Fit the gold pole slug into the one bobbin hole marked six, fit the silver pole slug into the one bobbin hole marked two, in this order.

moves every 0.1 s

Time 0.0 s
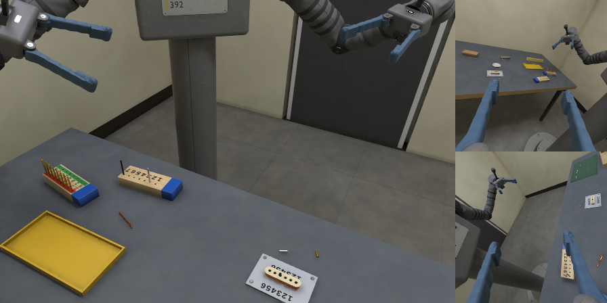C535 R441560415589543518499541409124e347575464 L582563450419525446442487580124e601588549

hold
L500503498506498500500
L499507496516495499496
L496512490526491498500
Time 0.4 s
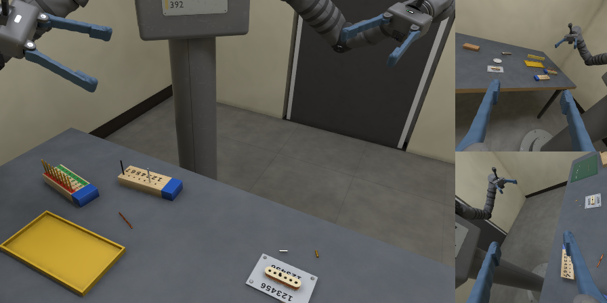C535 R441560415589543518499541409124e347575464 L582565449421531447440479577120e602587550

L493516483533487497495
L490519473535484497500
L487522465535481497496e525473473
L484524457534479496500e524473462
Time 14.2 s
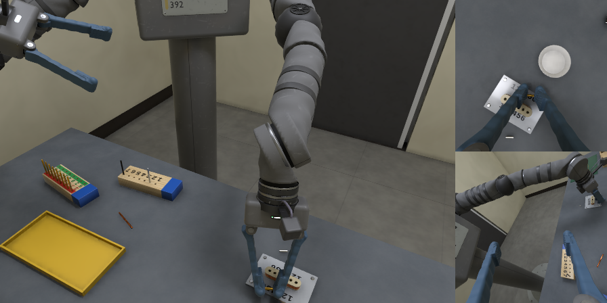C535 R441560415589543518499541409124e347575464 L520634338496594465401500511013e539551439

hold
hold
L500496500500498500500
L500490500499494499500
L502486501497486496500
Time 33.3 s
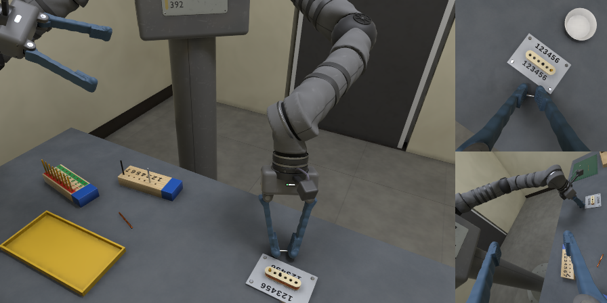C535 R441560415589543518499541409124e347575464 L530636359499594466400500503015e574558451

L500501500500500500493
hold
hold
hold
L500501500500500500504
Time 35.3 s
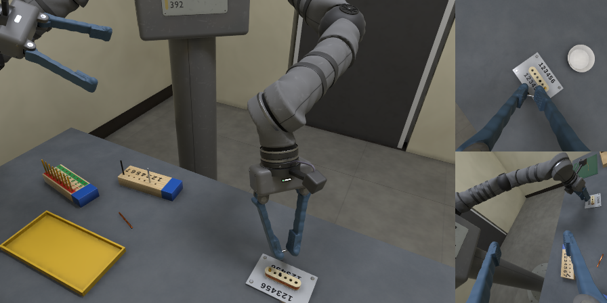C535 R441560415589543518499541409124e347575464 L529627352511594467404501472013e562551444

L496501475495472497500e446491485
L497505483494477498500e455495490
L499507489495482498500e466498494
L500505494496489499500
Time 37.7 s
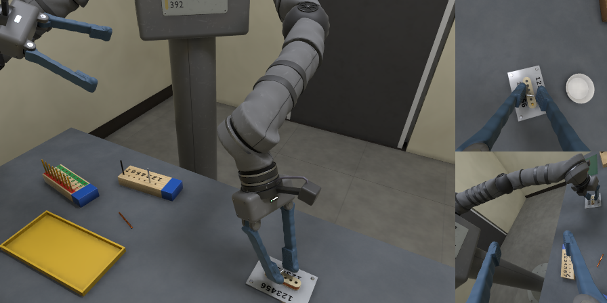C535 R441560415589543518499541409124e347575464 L527630344526591466421500438021e544550439

L500490499499514505500
L499493500498522509500
L500495500497528511500
L499496501495532512500
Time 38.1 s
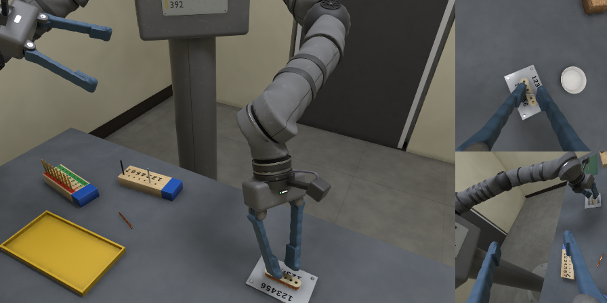C535 R441560415589543518499541409124e347575465 L527627344511591461411492456021e557549442

L498495500492533511500
L498495501489533511500
L498496501487532510500
L499496501485531510490
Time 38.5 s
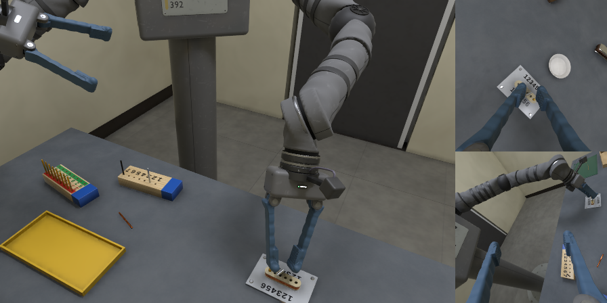C535 R441560415589543518499541409124e347575465 L526626344484587453403479493021e573554449

L499497501482531509500
L499497501480530509500
L499498501478528508500
L499499501477526508500
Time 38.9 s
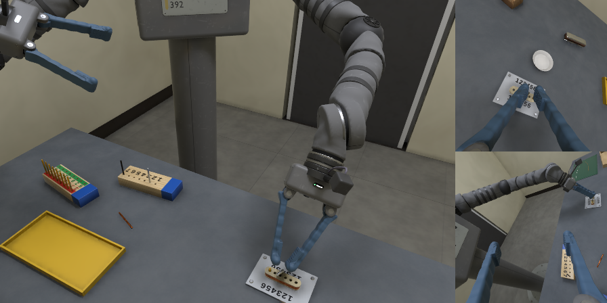C535 R441560415589543518499541409124e347575465 L525625344459573446409472532011e581562457

L500501501475525507500
L500502500473523507500
L500503500471522506500
L500504500470519506500
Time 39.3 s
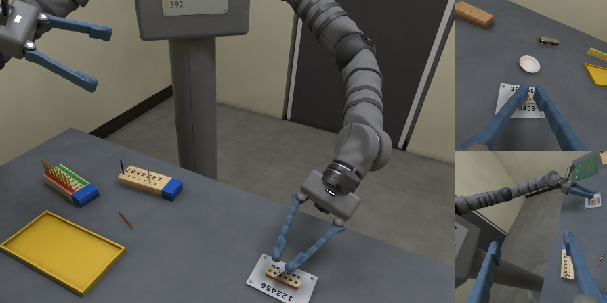C535 R441560415589543518499541409124e347575464 L525625344438553442424480562011e580574463

L499505501470517505500
L499506501473513505500
L499504501481509503500
hold
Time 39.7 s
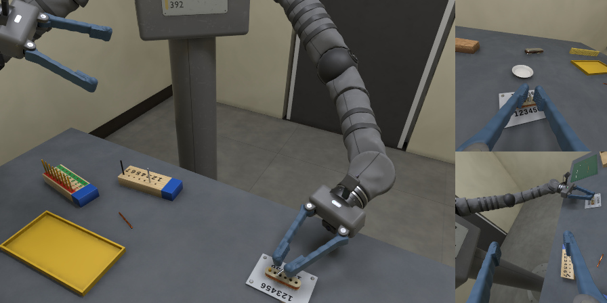C535 R441560415589543518499541409124e347575464 L525627345427533441436496577011e572582463

hold
hold
hold
hold
L500503500500499500500
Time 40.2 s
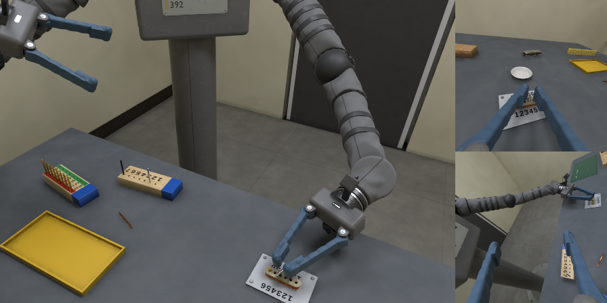C535 R441560415589543518499541409124e347575464 L525627345425529441438500578011e570582463

L500506500
L500508500
L500507500
hold
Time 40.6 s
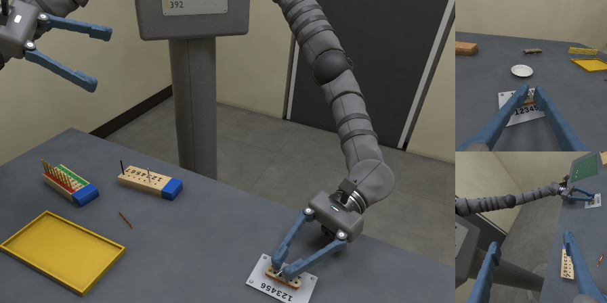C535 R441560415589543518499541409124e347575464 L525629345425529440437500578011e569582463

hold
hold
L500501500500500500489
hold
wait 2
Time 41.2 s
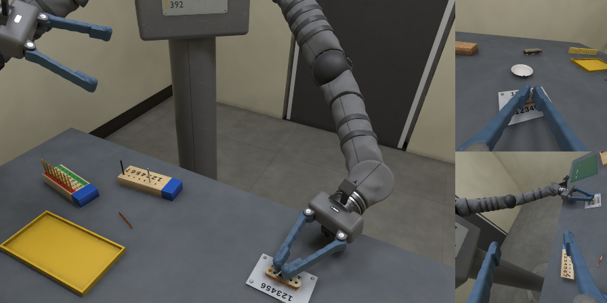C535 R441560415589543518499541409124e347575464 L525629345425529440437500578004e569582462

hold
hold
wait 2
L500496500504498502500
L500491500510496504500
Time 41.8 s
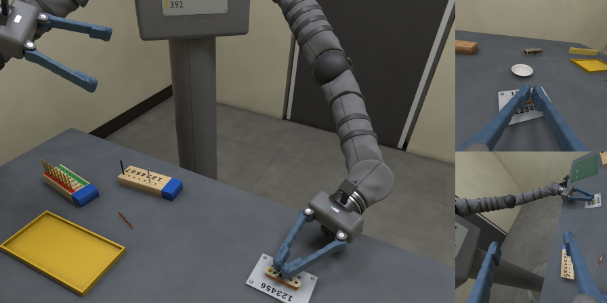C535 R441560415589543518499541409124e347575464 L525629345426530440436497577003e569582463

L500487500522491509500
L501487500534486513500
L501489500542481517500
L502492500545477519500
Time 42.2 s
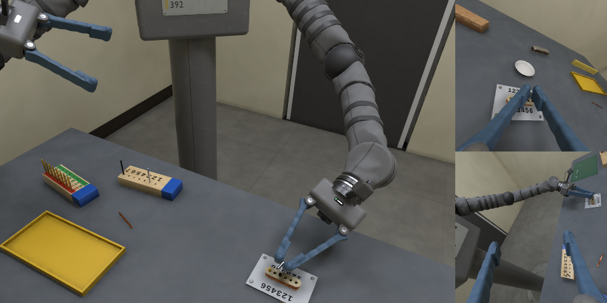C535 R441560415589543518499541409124e347575464 L525625345430541442428461558003e576579464

L503494500546474519500
L504496500546472518500
L504498500545469518500
L505499500544467517500
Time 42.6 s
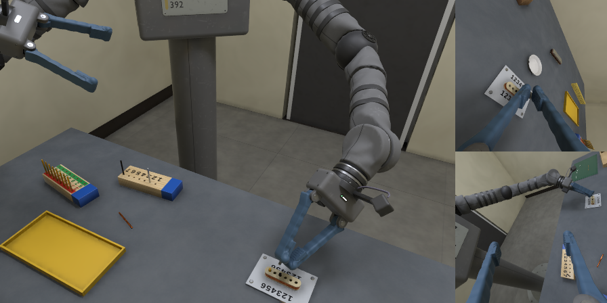C535 R441560415589543518499541409124e347575464 L527624345438557445430428505003e581570461

L505501500542465516500
L505501500541463515500
L505502499539461515500
L505502499538459514500
